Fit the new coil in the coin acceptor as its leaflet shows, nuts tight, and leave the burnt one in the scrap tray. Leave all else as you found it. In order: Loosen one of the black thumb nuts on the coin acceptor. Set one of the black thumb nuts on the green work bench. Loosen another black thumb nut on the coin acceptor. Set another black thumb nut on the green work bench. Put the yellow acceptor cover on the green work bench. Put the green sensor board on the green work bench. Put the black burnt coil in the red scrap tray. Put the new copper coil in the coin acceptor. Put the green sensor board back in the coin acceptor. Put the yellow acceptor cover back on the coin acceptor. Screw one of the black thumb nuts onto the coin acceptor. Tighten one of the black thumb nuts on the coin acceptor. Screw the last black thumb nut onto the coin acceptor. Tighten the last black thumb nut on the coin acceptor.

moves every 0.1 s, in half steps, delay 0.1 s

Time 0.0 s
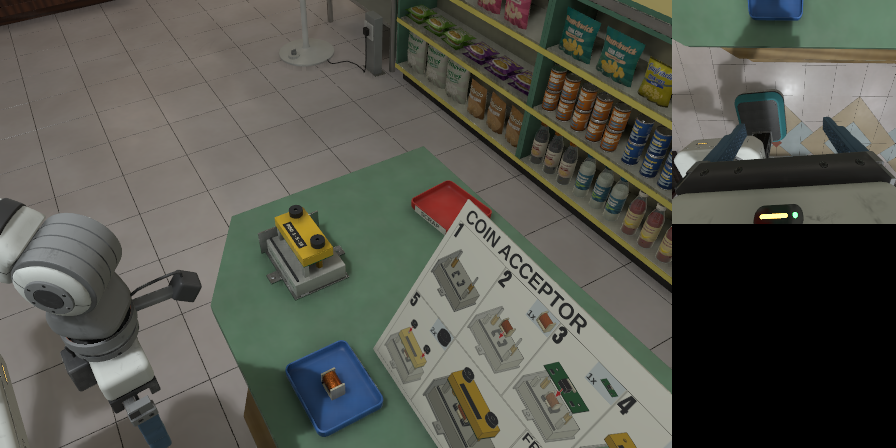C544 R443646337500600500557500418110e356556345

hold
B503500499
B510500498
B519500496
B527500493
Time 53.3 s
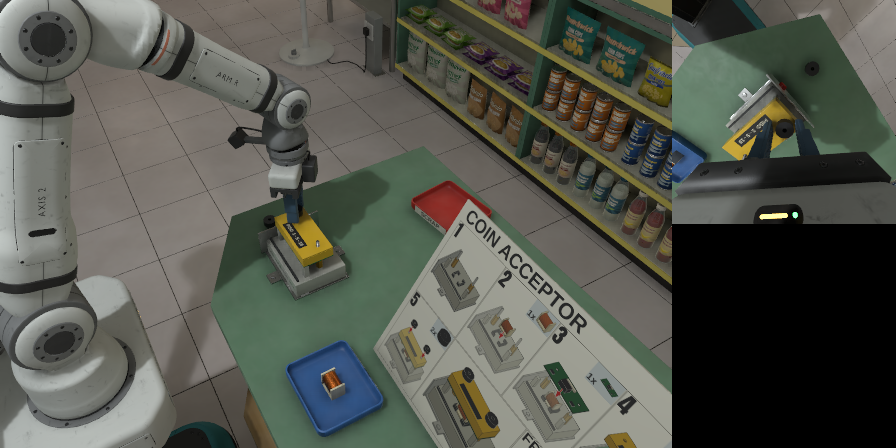C544 R478675447500600500524500597031e422561398

R500500500500610500500
R500500500500610500500
R500500500500610500500
R500500500501612502500
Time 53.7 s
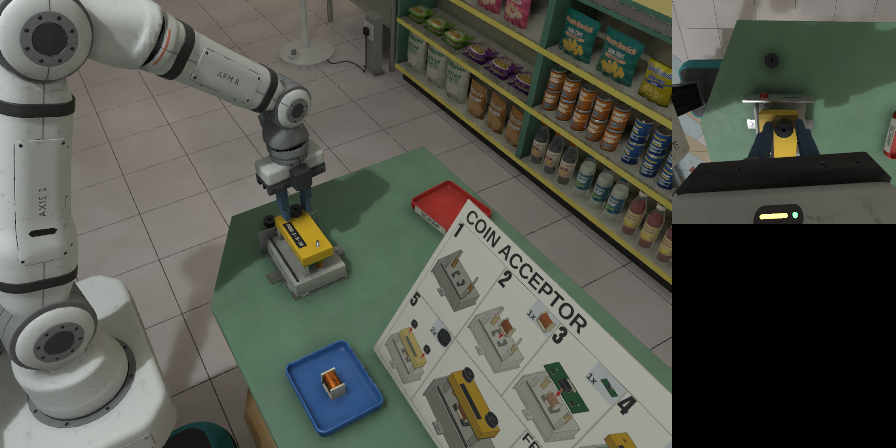C544 R478675447500600500588500548031e422561398

R500500500501612502500
R500500500500610500500
R500500500500610500500
R500500500500610500500
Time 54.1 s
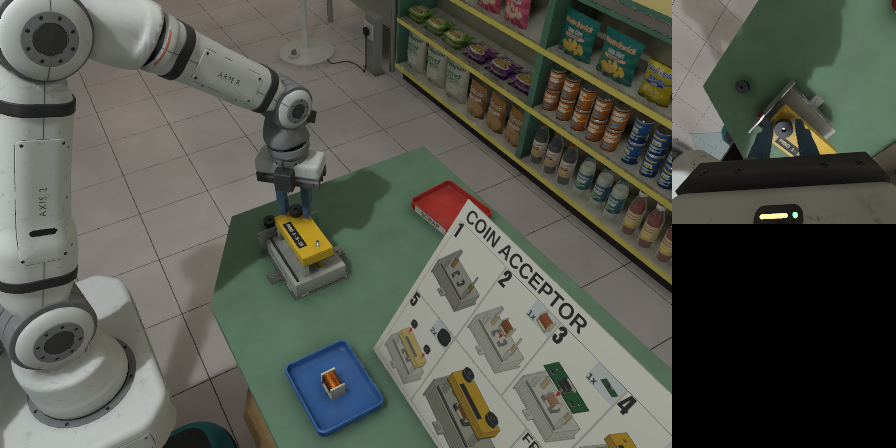C544 R478676447500600500594500467031e422561398

R500498500500610500500
R498498501500610500500
R500500500500610500500
R499500498500610500500
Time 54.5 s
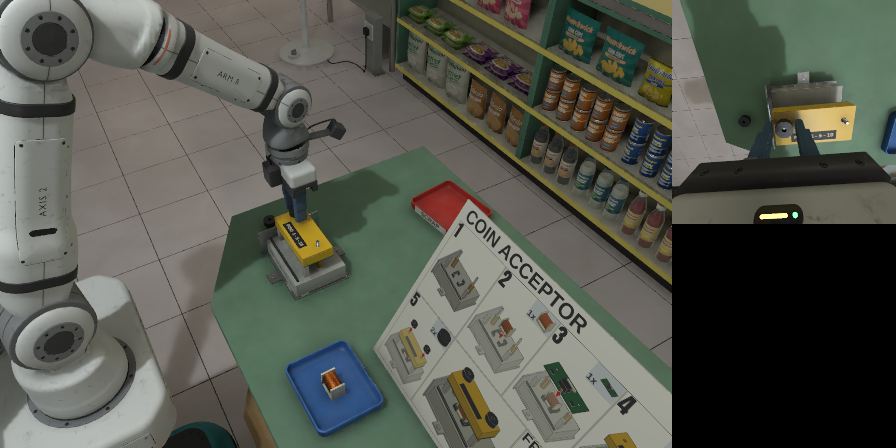C544 R478675447500600500539500408031e422561398

R500500500500610500500
R500500500502610499500
R500500500502610499500
R499500498500612500500
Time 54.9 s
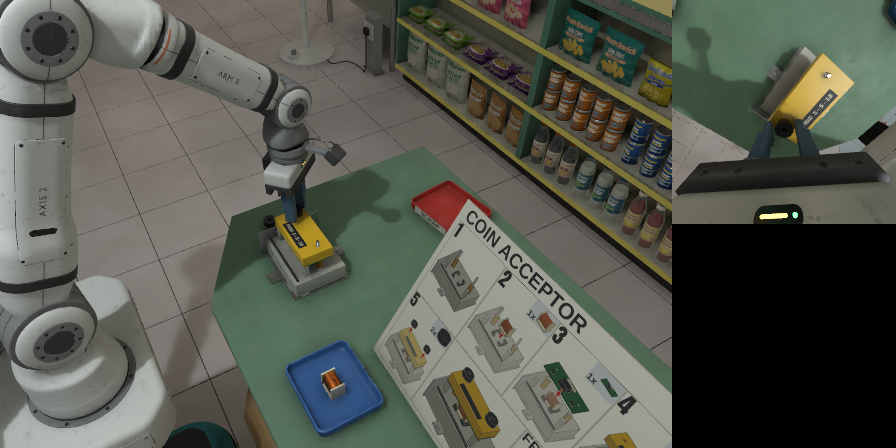C544 R478676447500600500458500409031e422561398

R500498500500612500500
R501500502500610500500
R500500500502610499500
R500500500502602499500
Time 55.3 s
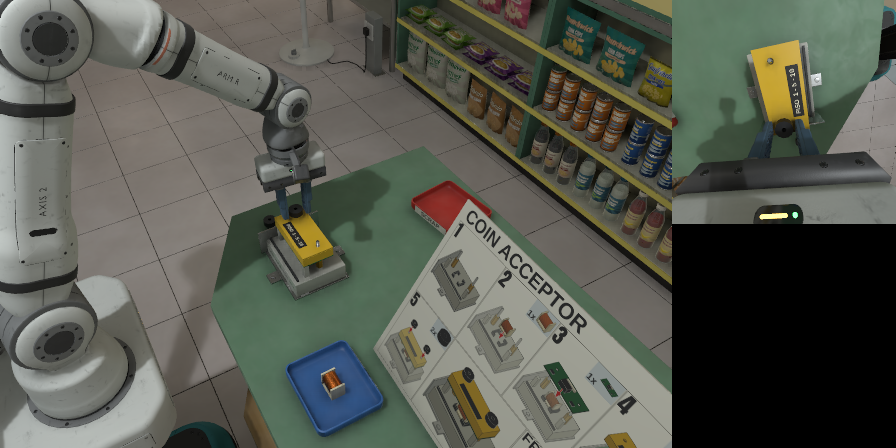C544 R478675447500600500404500471031e422561398

R499498498500564500500
hold
R500500500500504500500
hold
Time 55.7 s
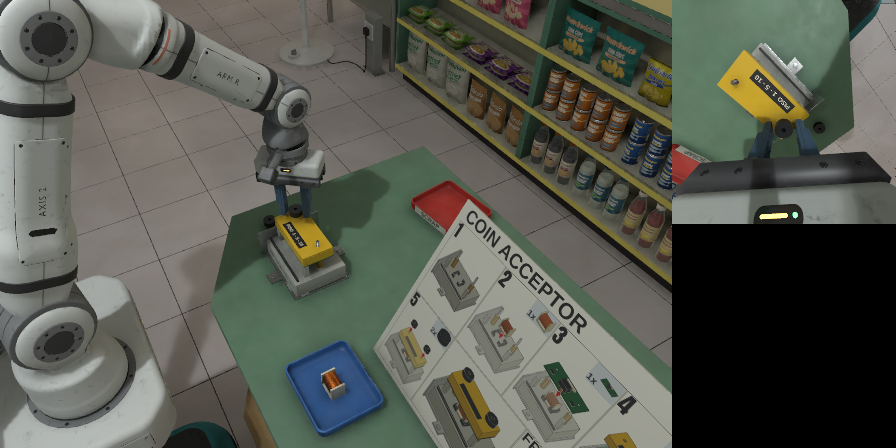C544 R478675447500600500402500520031e422561398

hold
R500500500500452500488
R500500500500406500500
R500500500500390500500
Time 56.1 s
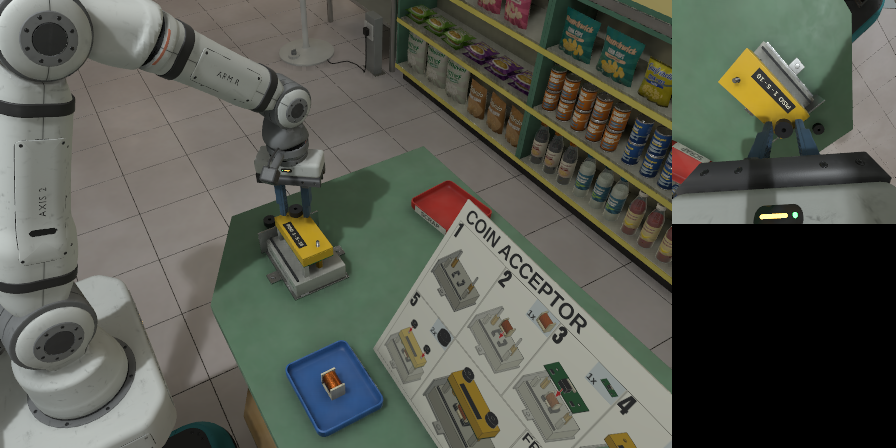C544 R478676447500600500400500506031e422561398

R500498500500390500500
R500498500500390500500
R500498500500390500500
R500498500500390500493
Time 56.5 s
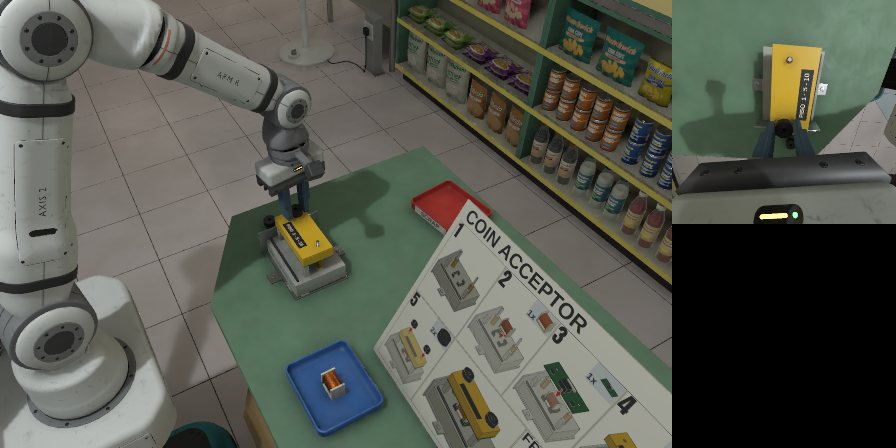C544 R478676447500600500428501431024e422561398

R500498500500390500504
R500498500500390500500
R500498500499390498500
R500498500499388498500
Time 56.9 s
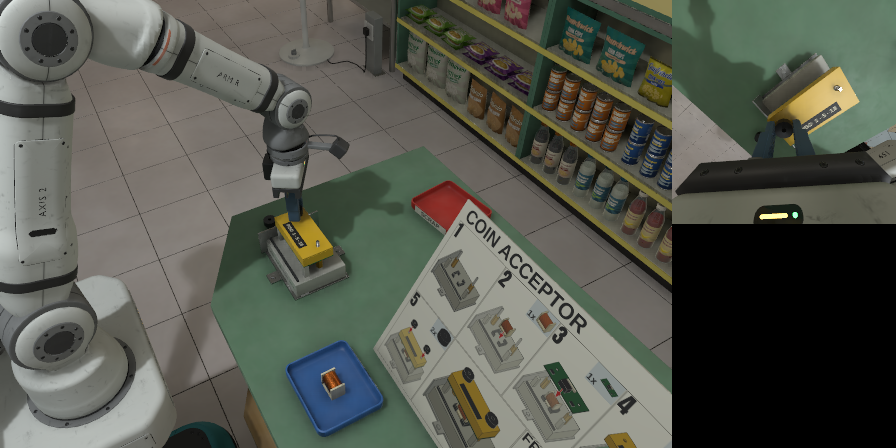C544 R478676447500600501503501400024e422561398

R500498500500388500500
R500498500498390501500
R500498500499390498500
R500498500499390498500
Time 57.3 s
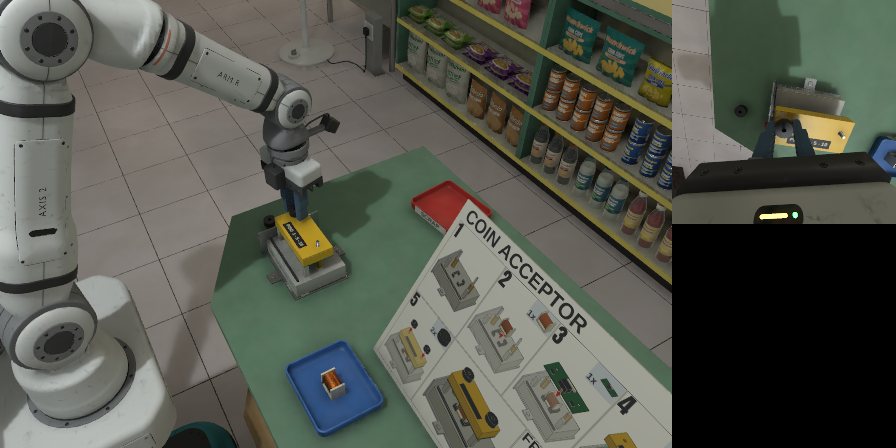C544 R478675447500600500582500443024e422561398

R500498500500390500500
R500498500500390500500
R500498500500390500500
R500498500500388500500
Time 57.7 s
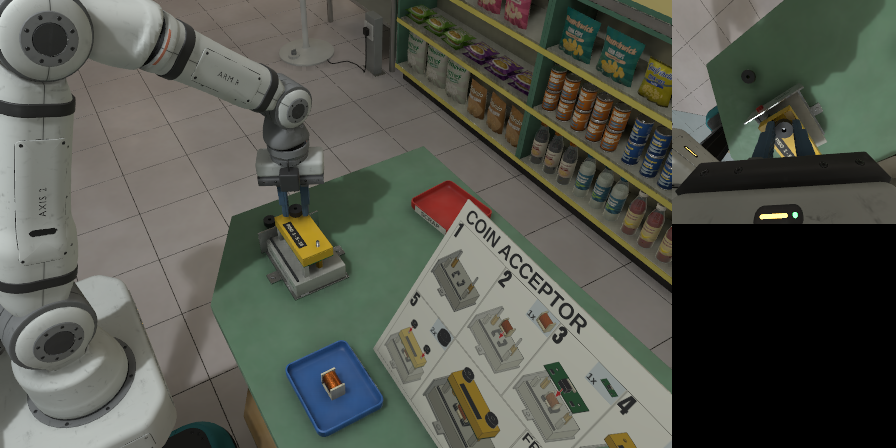C544 R478675447500600500599500513024e422561398

R500498500500388500500
R500498500499390498500
R500498500499390498500
R500498500500390500500
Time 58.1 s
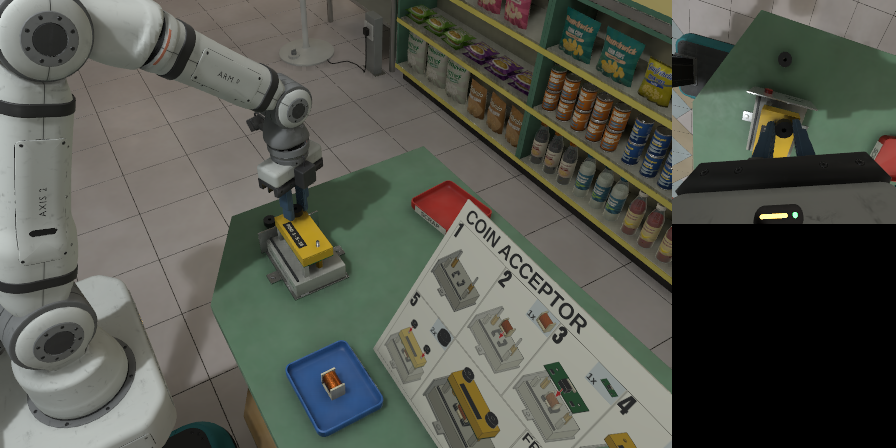C544 R478675447500600500557500582024e422561398

R500498500500390500500
R500498500500390500500
R500498500500404500510
R500498500500482500507
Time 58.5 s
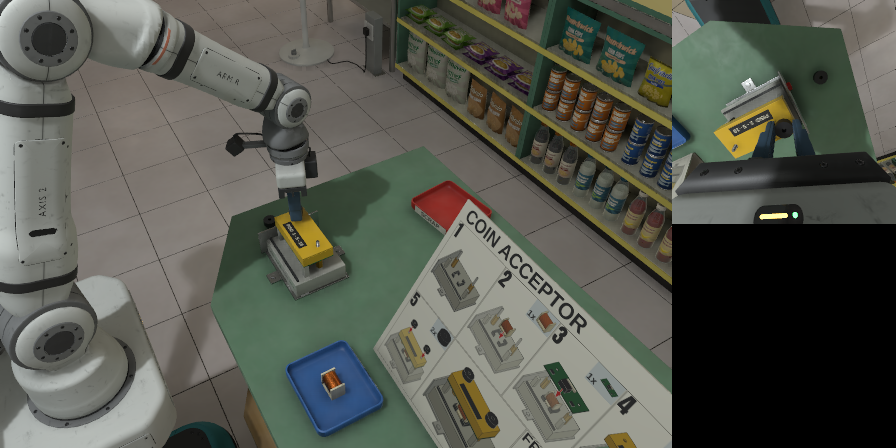C544 R478675447500600500478500598024e422561398

R500498500500564500500
R500498500500604500500
R500500500500610500500
R500502500500610500500
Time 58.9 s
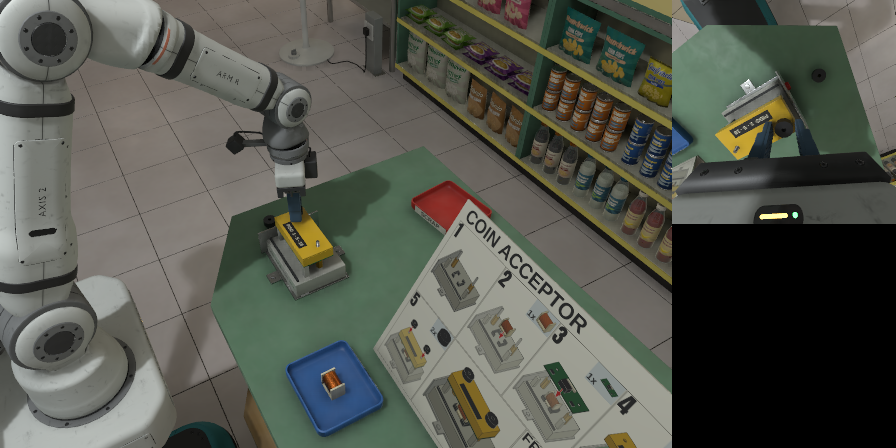C544 R478675447500600500503500600031e422561398

R499500498500610500500
R499500498500612500500
R500500500500612500500
R500500500500610500500
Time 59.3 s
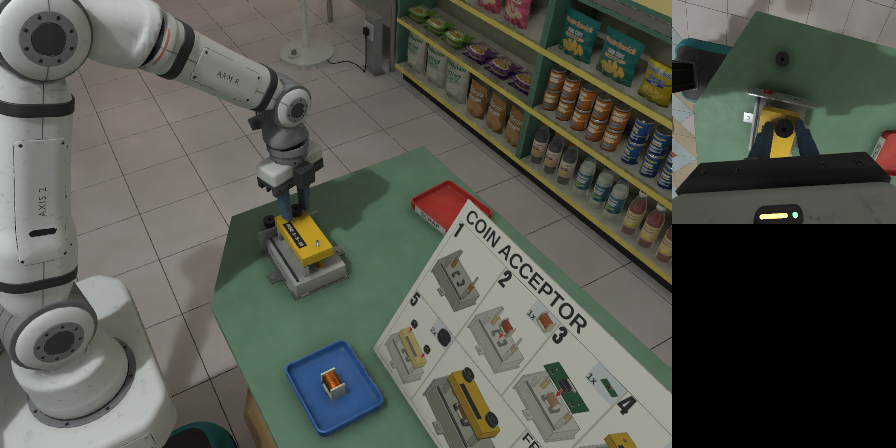C544 R478675447500600500576500564031e422561398

R500500500500610500500
R500500500500610500500
R500500500502610499500
R500498500502610499500
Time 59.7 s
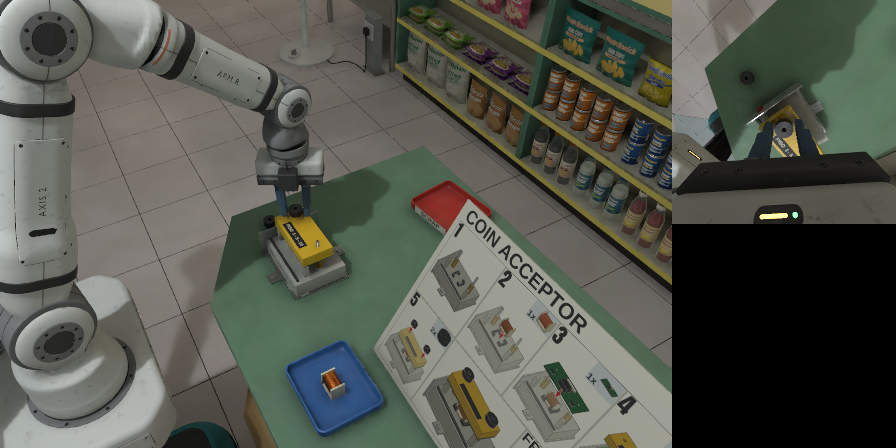C544 R478675447500600500597500477031e422561398

R500498500501610502500
R500500500501610502500
R500500500500610500500
R500498500500610500500
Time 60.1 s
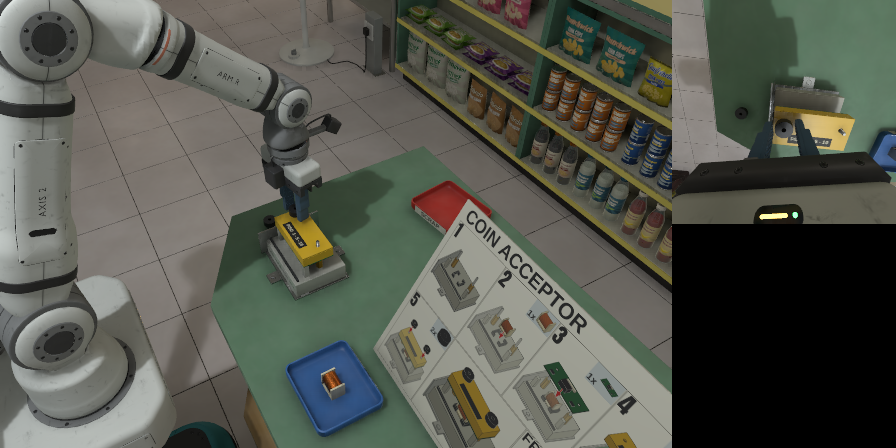C544 R478675447500600500557500418031e422561398

R500500500500610500500
R500500500500612500500
R500500500500612500500
R500500500502610499500
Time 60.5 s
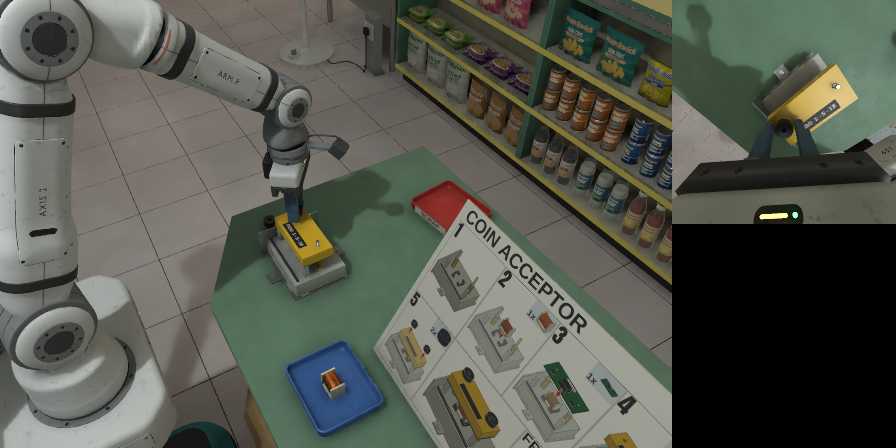C544 R478675447500600500477500403031e422561398

R500500500502610499500
R499498498500610500500
R500500500501610502500
R500500500500610500500
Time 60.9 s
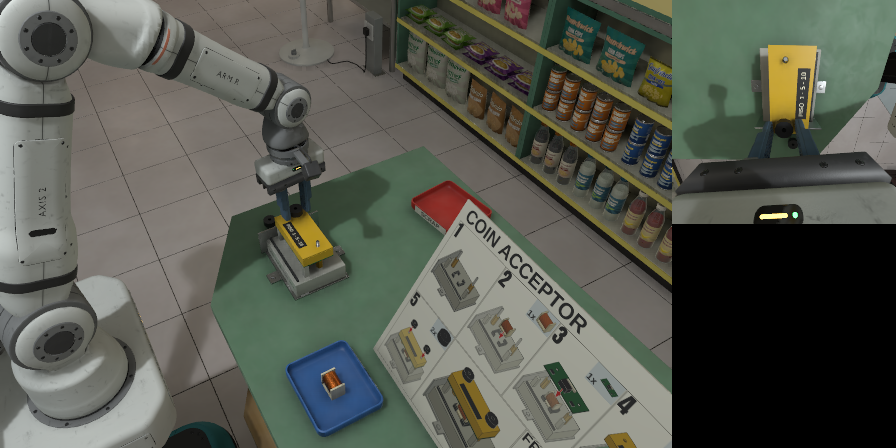C544 R478675447500600500413500452031e422561398

R500500500500602500500
R500500500502564499500
R500500500500524500500
R500498500500504500500
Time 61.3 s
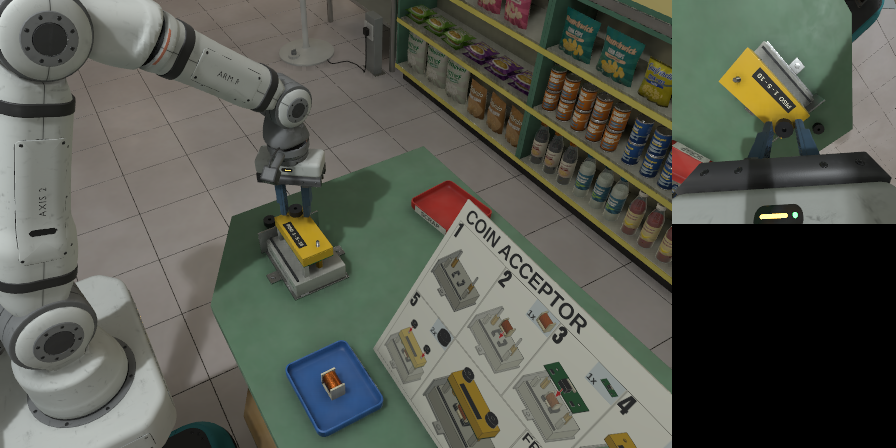C544 R478675447500600500402500518031e422561398

hold
R499500498500492500488
R500500500500452500500
R500500500500412500500
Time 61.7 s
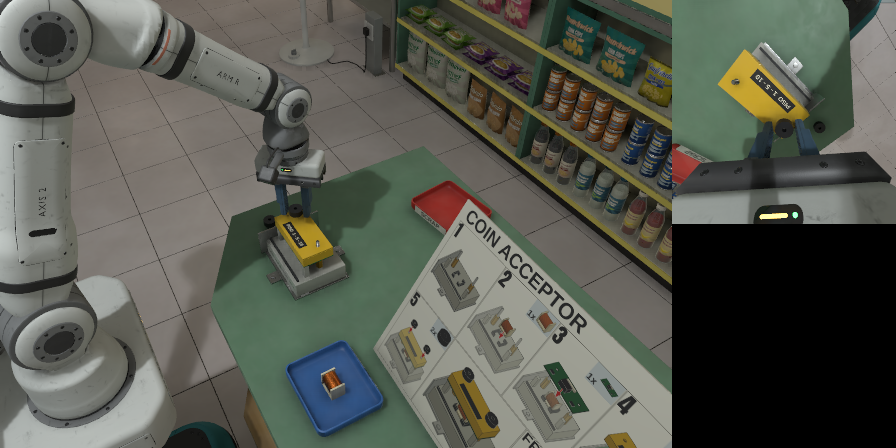C544 R478675447500600500402500518031e422561398

R500500500500394500500
R500500500500390500500
R500500500500390500493
R500500500500390500504
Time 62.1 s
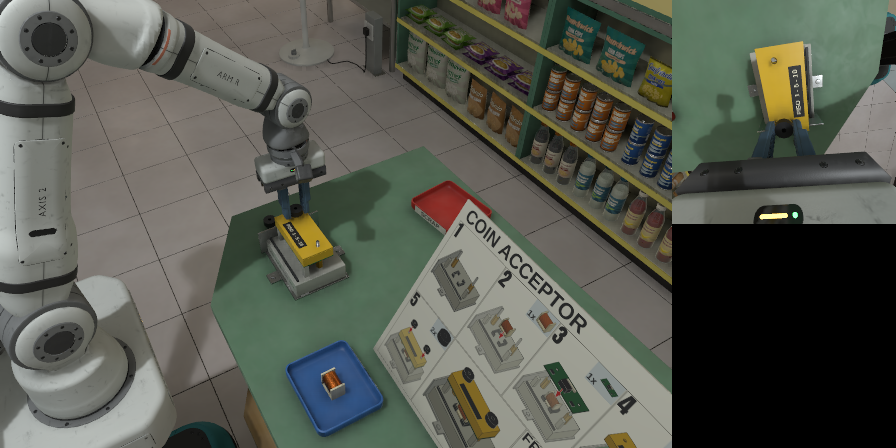C544 R478675447500600500415500447024e422561398

R500500500500388500500
R500500500500388500500
R500500500499390498500
R500500500499390498500
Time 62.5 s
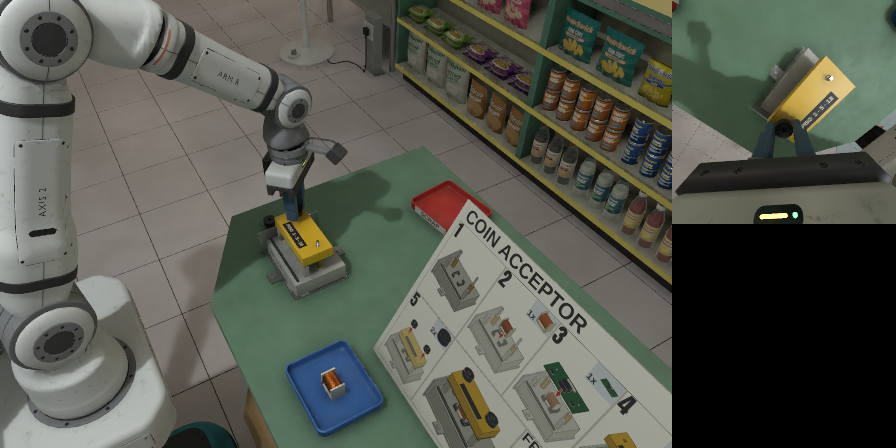C544 R478675447500600500482500402024e422561398

R500500500500390500500
R500500500500390500500
R500500500499390498500
R500500500499390498500
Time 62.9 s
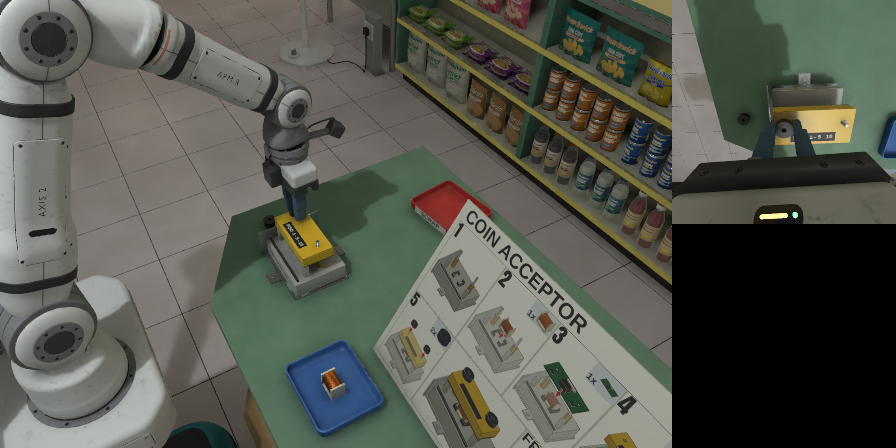C544 R478675447500600501561500421024e422561398

R500500500500390500500
R500500500499388498500
R500500500499388498500
R500500500500390500500
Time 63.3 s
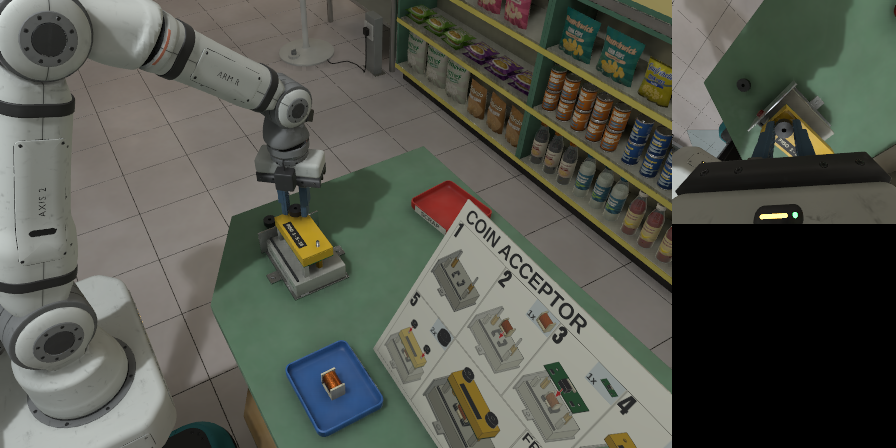C544 R478675447500600500600500492024e422561398

R500500500500390500500
R500500500499390498500
R500500500499390498500
R500500500500390500500
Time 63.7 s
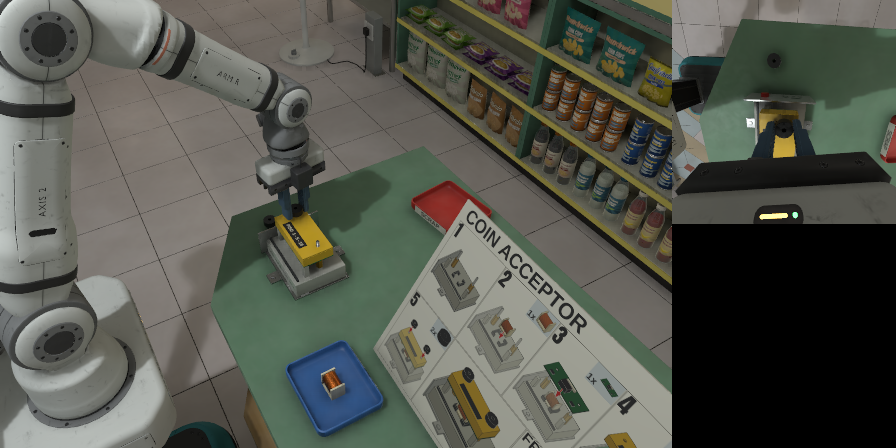C544 R478675447500600500573500568024e422561398

R500500500500390500500
R500500500500390500500
R500500500500388500500
R500500500500404500510
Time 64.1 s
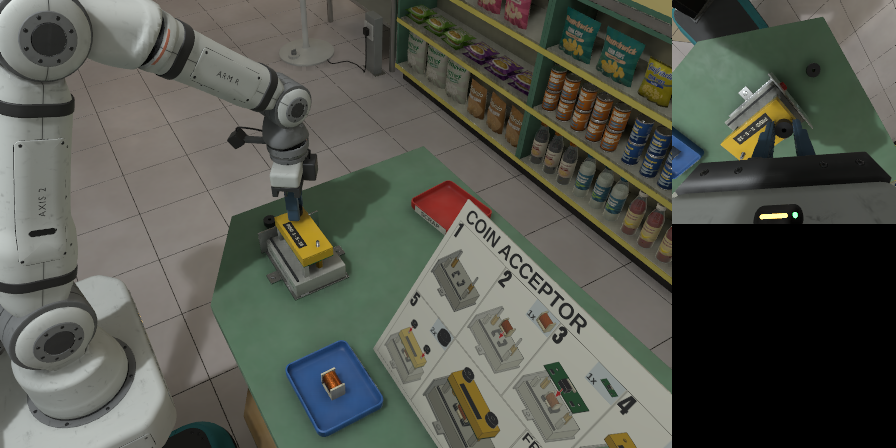C544 R478675447500600500499500600024e422561398

R500500500500482500507
R500500500500566500500
R500500500500604500500
R500500500500610500500
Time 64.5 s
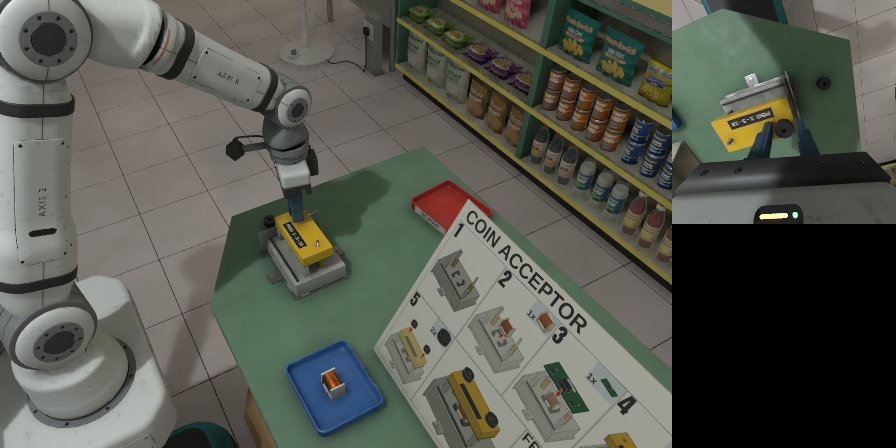C544 R478675447500600500483500599032e422561398

R500500500500610500500
R500498500500610500500
R500498500500610500500
R500500500500610500500
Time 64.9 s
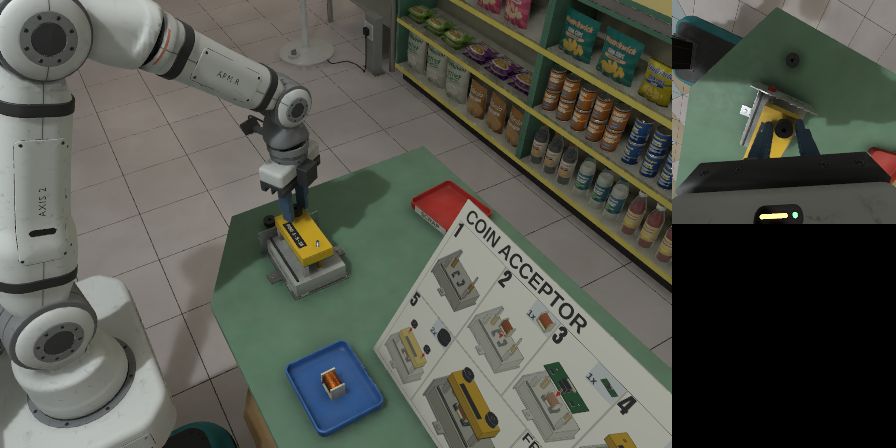C544 R478675447500600500569500572031e422561398

R500500500500610500500
R500500500500612500500
R500500500500612500500
R500500500500610500500
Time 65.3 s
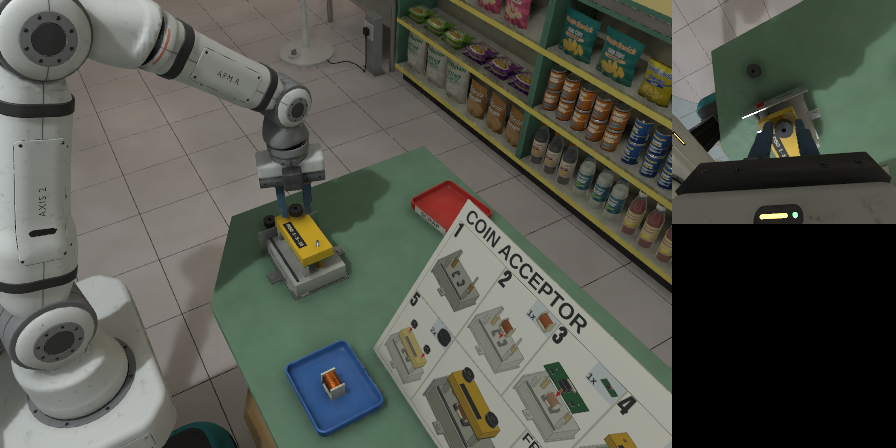C544 R478675447500600500600500507031e422561398

R500500500500610500500
R500500500500610500500
R500500500500610500500
R499498498502610499500
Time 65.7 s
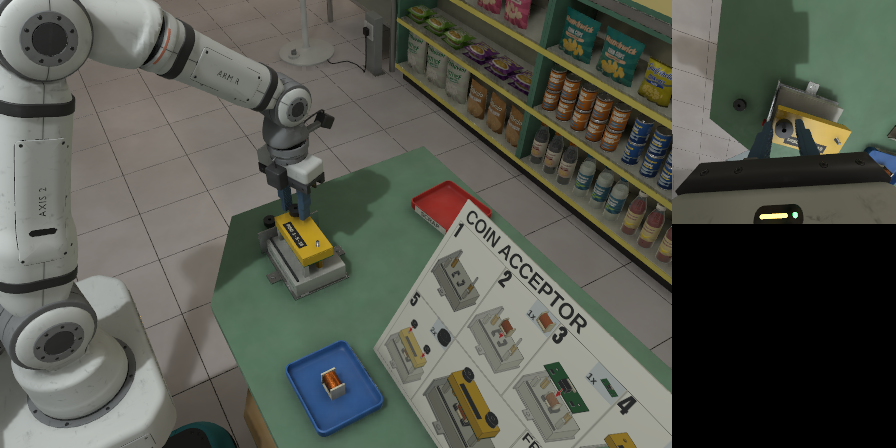C544 R478675447500600500572500431031e422561398

R499498498502610499500
R500500500501610502500
R501500502501610502500
R500500500500610500500
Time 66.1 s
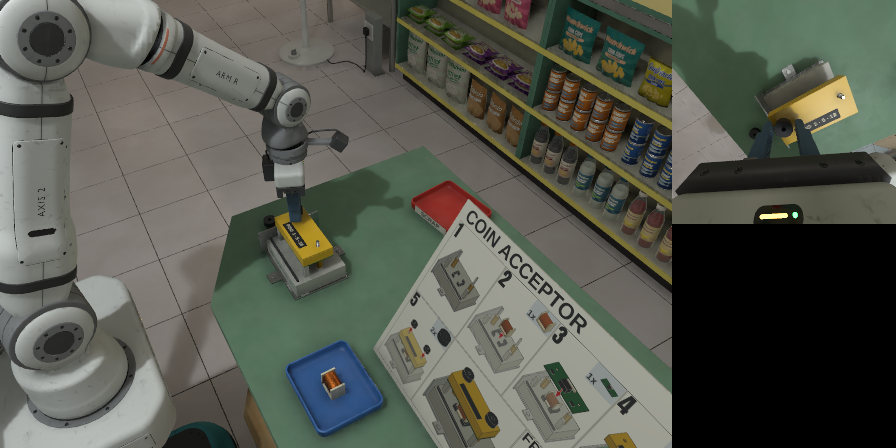C544 R478675447500600500498500400031e422561398

R499498498500610500500
R500500500500610500500
R500500500500612500500
R500500500500612500500
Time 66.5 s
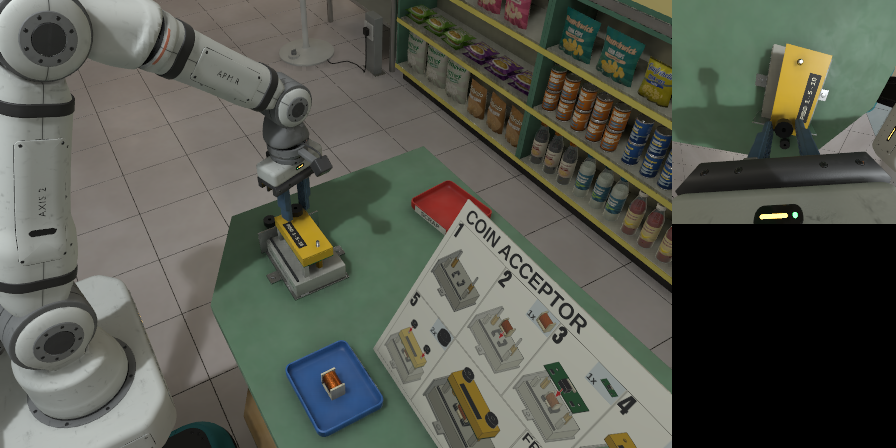C544 R478675447500600500418500443031e422561398

R500500500502610499500
R500500500502610499500
R500500500500610500500
R500498500500602500500
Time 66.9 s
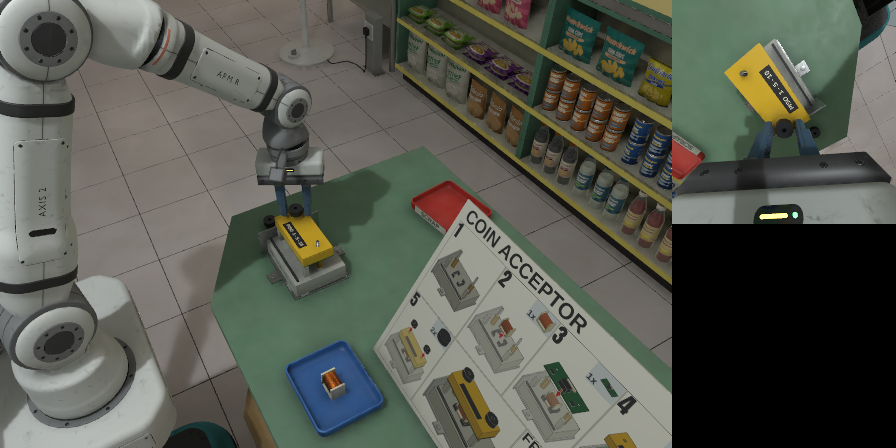C544 R478675447500600500401500512031e422561398

R500500500500564500500
hold
R500500500500504500500
hold
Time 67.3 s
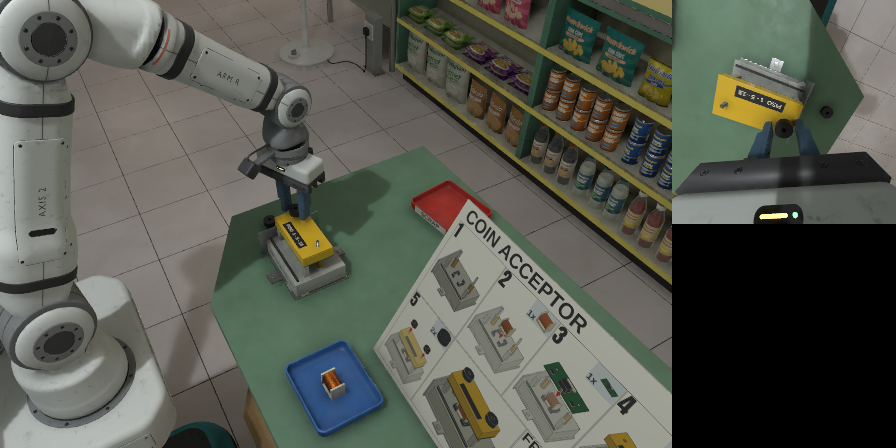C544 R478675447500600500418500558031e422561398

hold
R500498500500452500487
R500498500500406500500
R500500500500390500500
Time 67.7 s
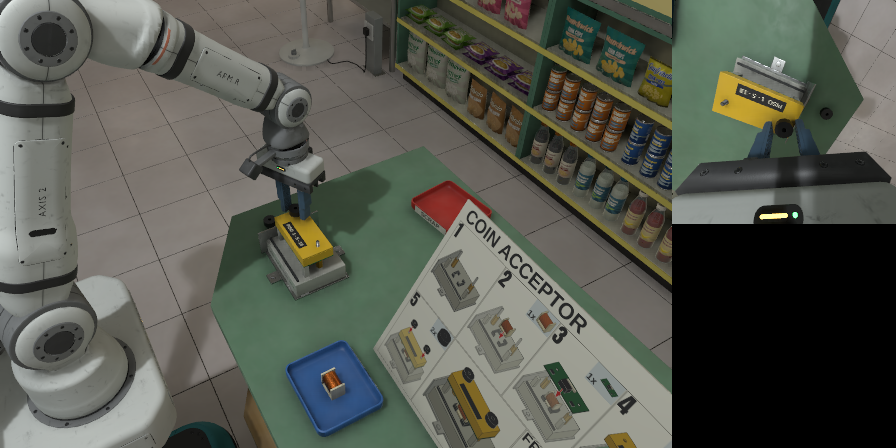C544 R478675447500600500411500546028e422561398

R500500500500390500500
R500500500500390500500
R500500500500390500493
R500498500500390500504
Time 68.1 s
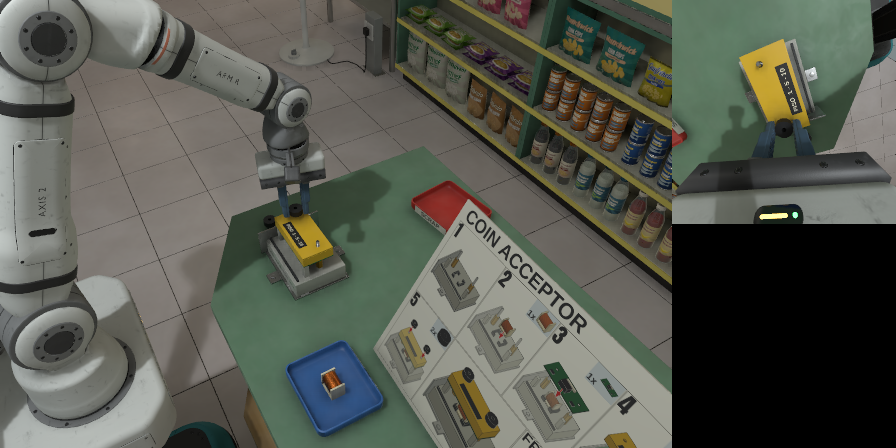C544 R478675447500600500410500456024e422561398

R500498500500390500500
R500498500499390498500
R500498500499390498500
R500498500500388500500
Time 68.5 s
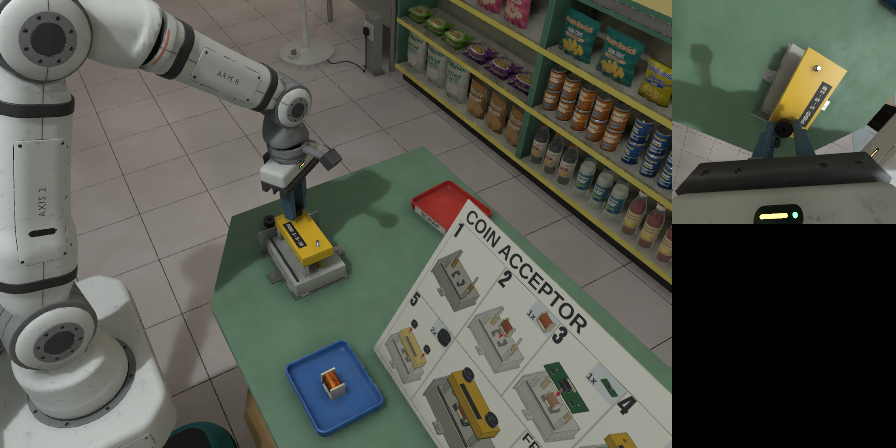C544 R478675447500600500462500408024e422561398

R500498500500388500500
R500498500500390500500
R500498500500390500500
R500498500499390498500
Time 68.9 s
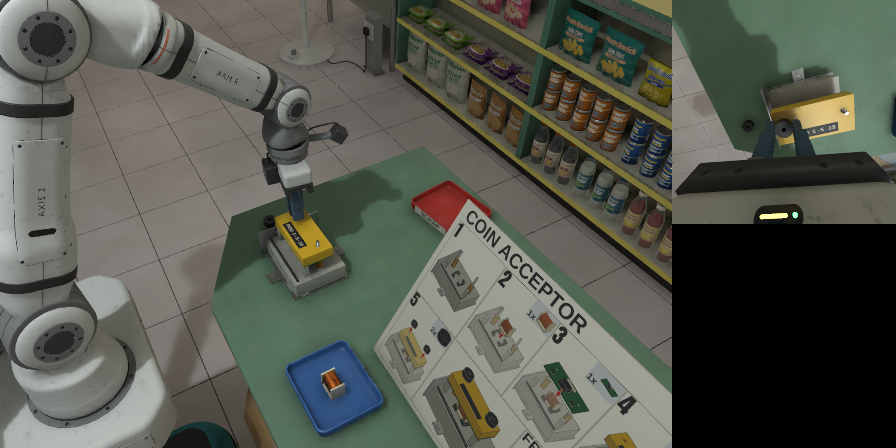C544 R478675447500600500543500410024e422561397

R500498500499390498500
R500498500500390500500
R500498500500388500500
R500498500499388498500
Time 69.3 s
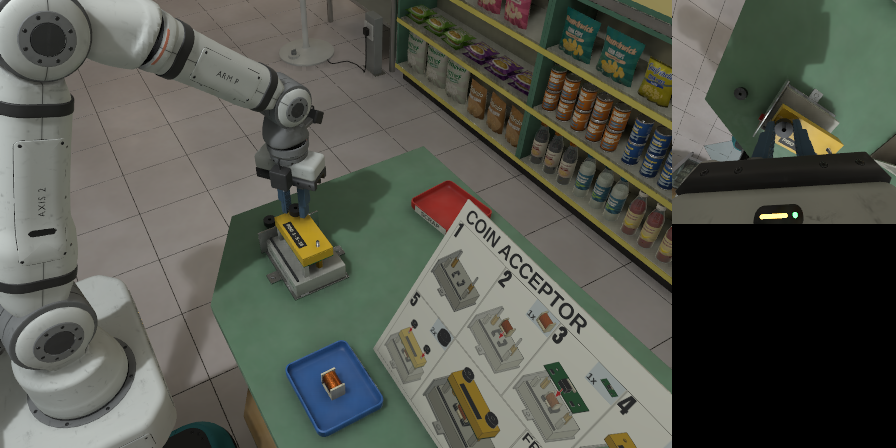C544 R478675447500600500596500471024e422561397

R500496500499390498500
R500496500500390500500
R500496500500390500500
R500500500500390500500
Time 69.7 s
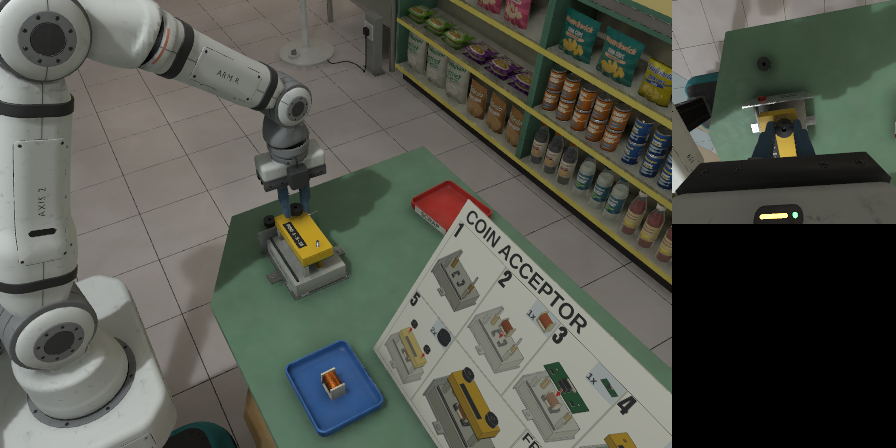C544 R478674447500600500586500552024e422561397

R500500500500390500500
R500500500500390500500
R499500498500396500500
R499500498500436500500
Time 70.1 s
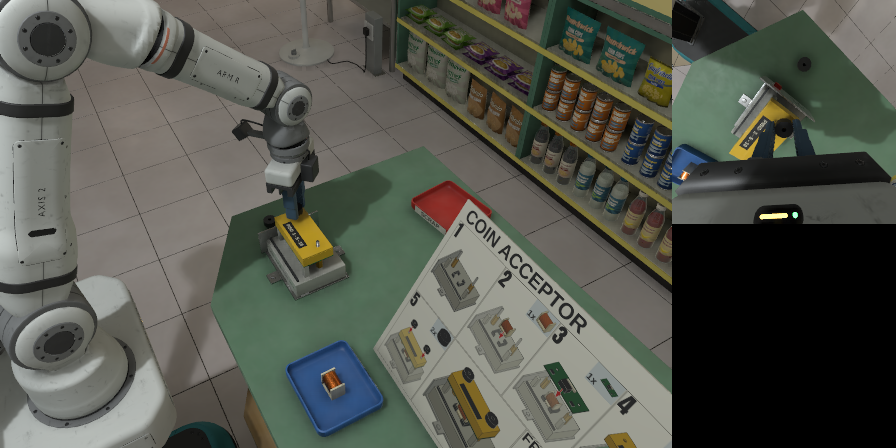C544 R478674447500600500520500598024e422561397

R500498500500478500500
hold
R500500500
R500498500
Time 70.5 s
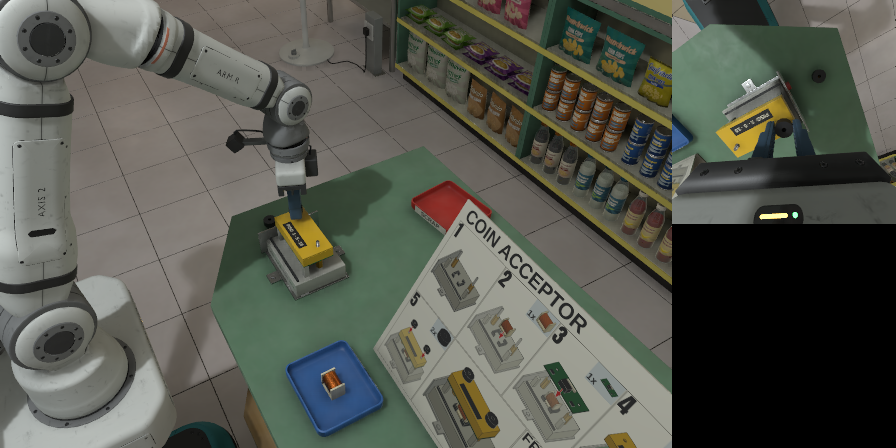C544 R478674447500600500491500600024e422561397

R498488501500506500500
R498476507500516500500
R499476521500526500500
R498482540500532500500
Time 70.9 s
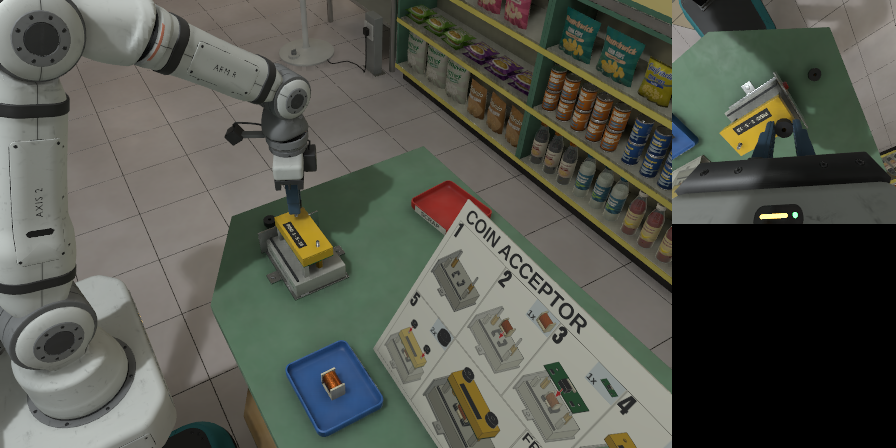C544 R478671448500600500499500600024e420561397

R497490558500532500500
R495496569502532499500
R496504566502534499500
R497510555500534500500
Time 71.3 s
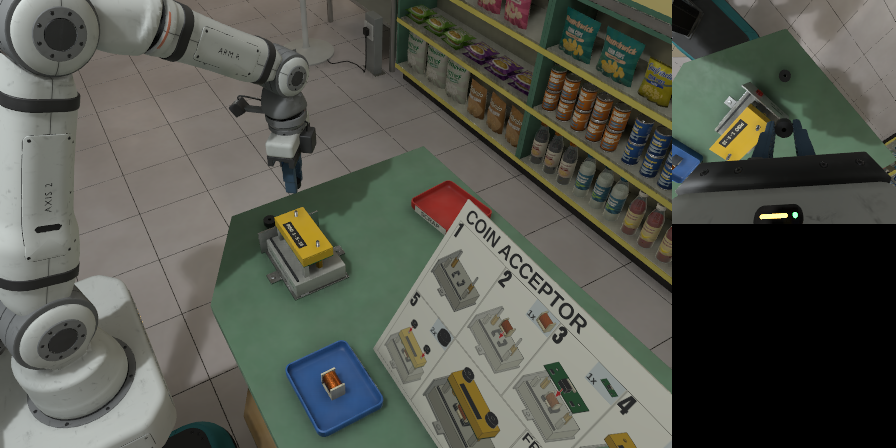C544 R477669461500600500524500597024e422562402

R497520542501534502500
R499528534503536500500
R500538526502536499500
R499548518500534500500
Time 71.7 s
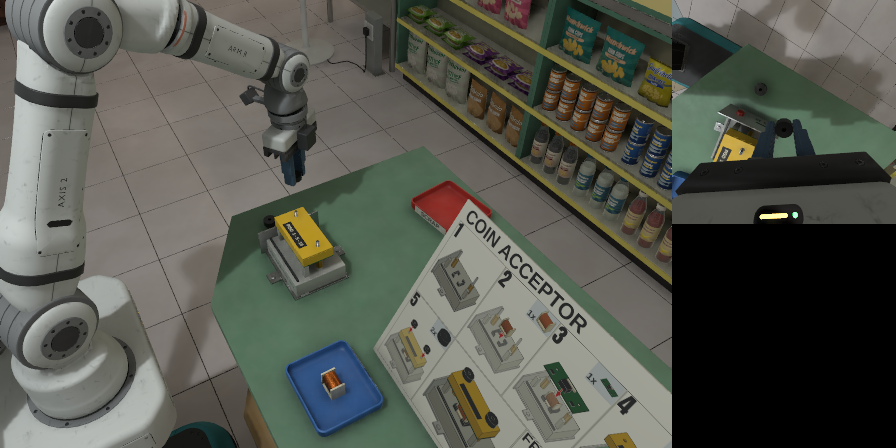C544 R476676471500600500552499586024e426567410

R499558511500528500500
R500566503500520500500
R499570498500512500500
R500568500
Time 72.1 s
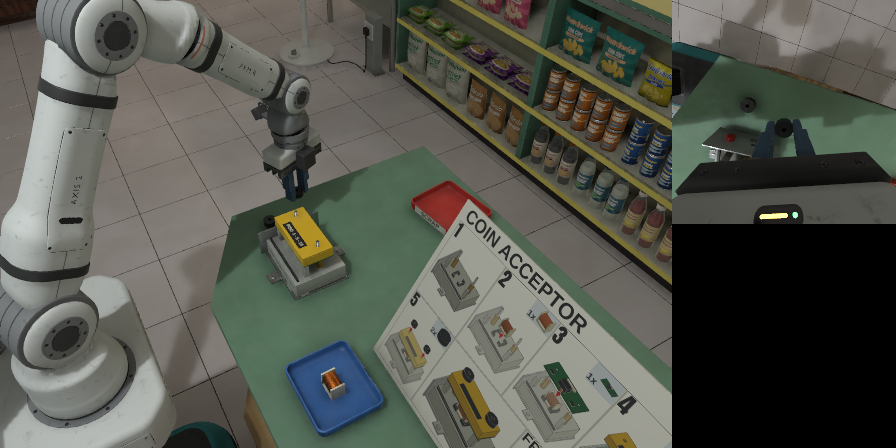C544 R476690472500600500565500576024e431571417

R500554500
R500534500
R499514498
R500504500
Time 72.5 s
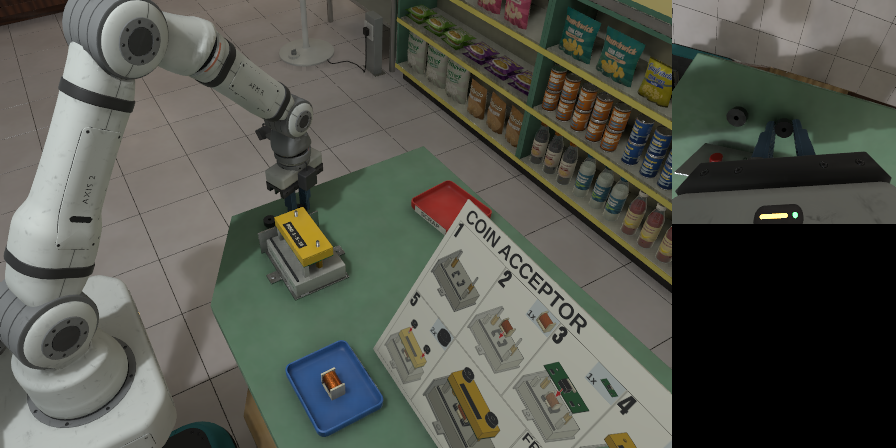C544 R476698472500600500565500576024e434574420

hold
hold
R500500500
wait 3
R500500500500500500512
hold
